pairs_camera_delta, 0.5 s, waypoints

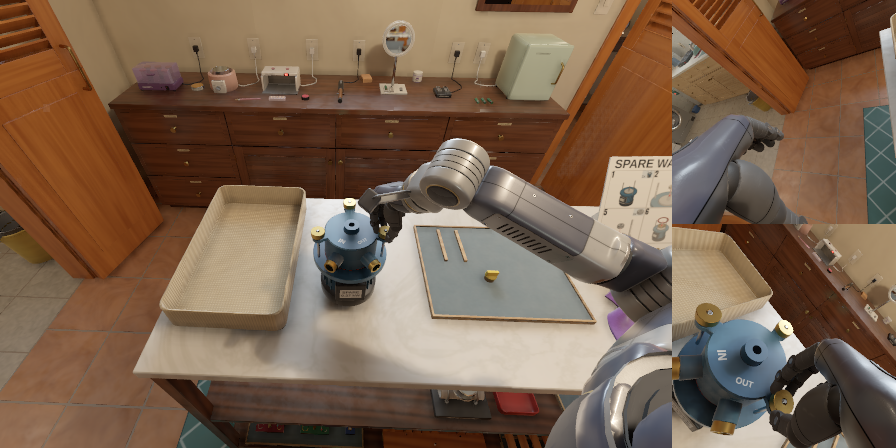R 94 14 605, -1 71 70, -33 -66 67, 17, tips 12 30 124, 24 58 125, 5 65 125, -10 43 56, -22 42 51. L -494 105 358, -1 71 70, 53 60 -60, 96, tips 15 12 123, 21 -106 124, 4 -106 125, -13 -107 122, -28 -104 102. Base. Head -12 45. Camera 638, 1 -71 -70

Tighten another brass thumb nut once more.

R: position x=+3 y=-1 z=+1 rotation rx=+0.2 ry=+6.2 rz=+6.0 grip=-16 thumb thumb_x=+11 thumb_y=+32 thumb_z=-14 index index_x=-3 index_y=-13 index_z=-6 middle middle_x=+0 middle_y=-19 middle_z=-9 ring ring_x=+0 ring_y=+0 ring_z=+0 little little_x=+1 little_y=-1 little_z=+1 | L: position x=+1 y=+0 z=+0 | base forward=+0 left=+0 turn_left=+0.0
